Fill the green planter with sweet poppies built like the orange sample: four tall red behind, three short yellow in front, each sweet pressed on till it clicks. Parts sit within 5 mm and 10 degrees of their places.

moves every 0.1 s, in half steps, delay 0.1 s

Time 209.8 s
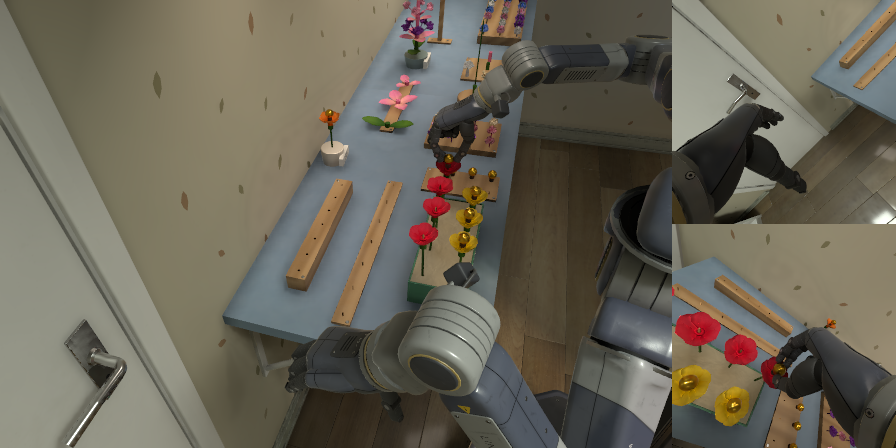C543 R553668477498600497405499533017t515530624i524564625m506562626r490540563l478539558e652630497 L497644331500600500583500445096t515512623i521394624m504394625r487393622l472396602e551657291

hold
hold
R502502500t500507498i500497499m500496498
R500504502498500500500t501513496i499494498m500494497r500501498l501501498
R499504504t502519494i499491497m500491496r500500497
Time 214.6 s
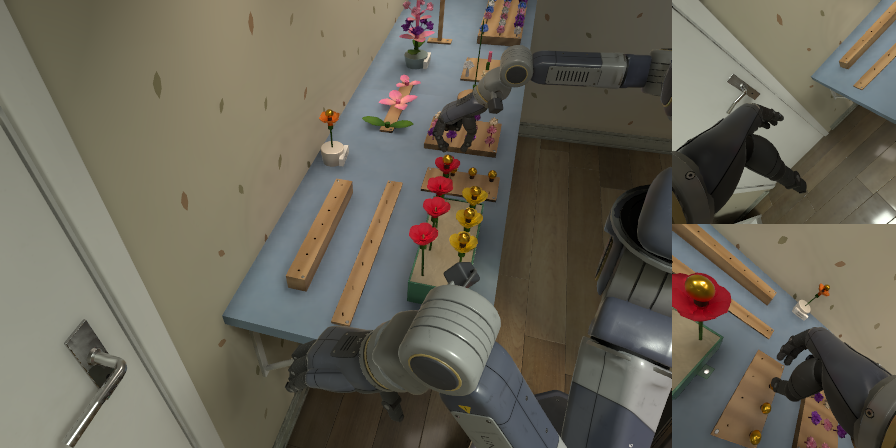C543 R564688513503600500405503532028t515526624i524569625m506568625r490540566l478539559e664635492 L497644331500600500583500445096t515512623i521394624m504394625r487393622l472396602e551657291

R518574550e498534484
R513558530500500502500e496526488
R506540513500500502500e497518492
R503520504e497508496
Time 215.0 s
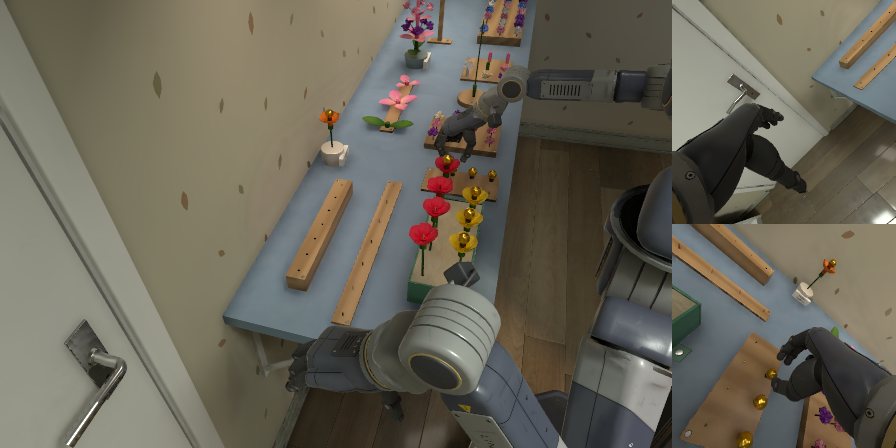C543 R567703522501600499405501532028t515526624i524569625m506568625r490540566l478539559e664642489 L497644331500600500583500445096t515512623i521394624m504394625r487393622l472396602e551657291

hold
hold
hold
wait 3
R502510500
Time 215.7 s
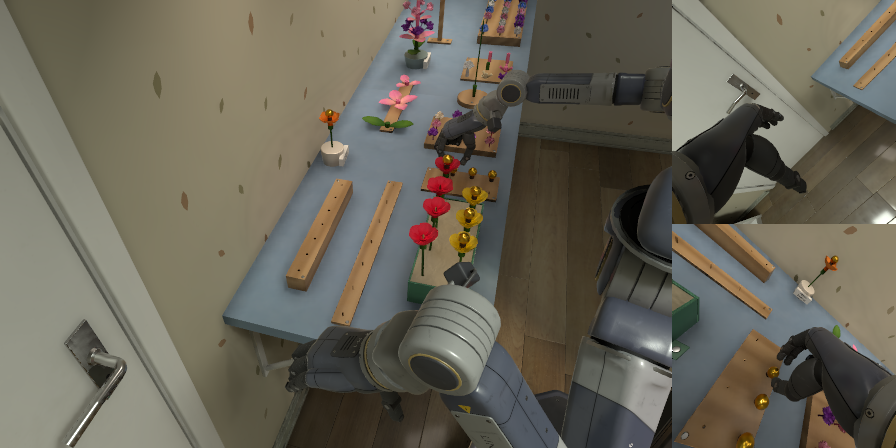C543 R567705523500600500405501532028t515526624i524569625m506568625r490540566l478539559e664643488 L497644331500600500583500445096t515512623i521394624m504394625r487393622l472396602e551657291

R502524500
R502528500
R502522500
R502512498
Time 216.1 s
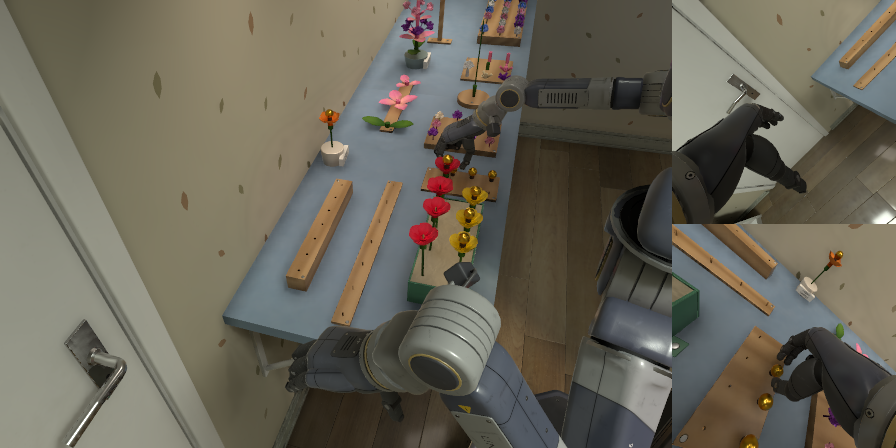C543 R567708523501600500405501532028t515526624i524569625m506568625r490540566l478539559e663645487 L497644331500600500583500445096t515512623i521394624m504394625r487393622l472396602e551657291

hold
hold
Rt500504500i500496500m500496500
R502498500t500505500i500495500m500495500
Ri500495500m500495500
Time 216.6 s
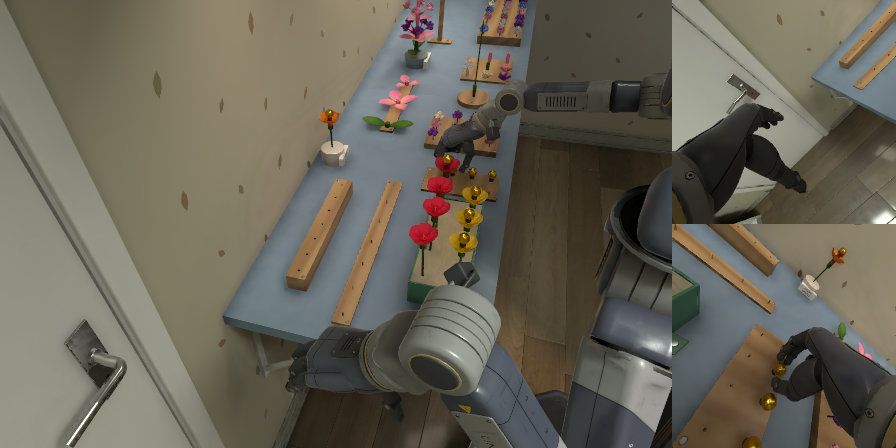C543 R567710523501600500405501532026t515526624i524568625m506568625r490540566l478539559e663646487 L497644331500600500583500445096t515512623i521394624m504394625r487393622l472396602e551657291

Rt500504500i500495500m500495500
Rt500504500i500495500m500495500
Rt500499500i500494500m500500499
Rt500502499i500499499m500499499
